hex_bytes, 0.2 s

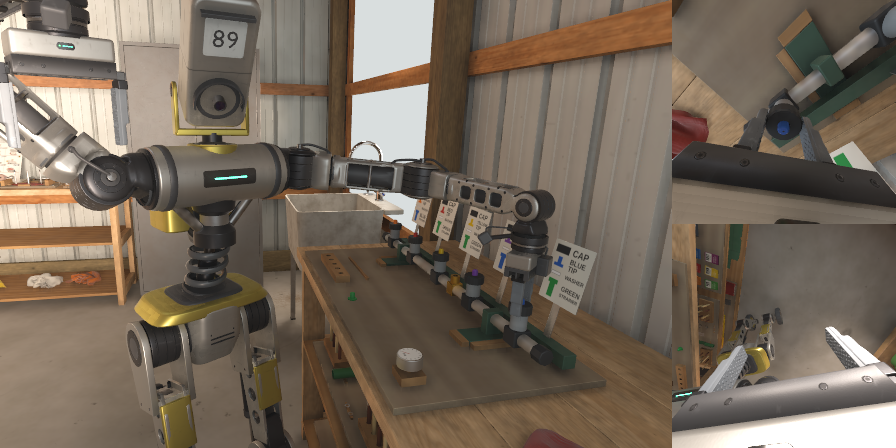R -338 32 578, 0 100 0, -73 0 -69, 110. L 386 367 845, 0 100 0, 64 0 77, 45. Base. Camera 499, 1 23 97, 100 -2 0

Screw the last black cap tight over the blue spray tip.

8008008008008008000008008007FA8018016C9AEE800800800
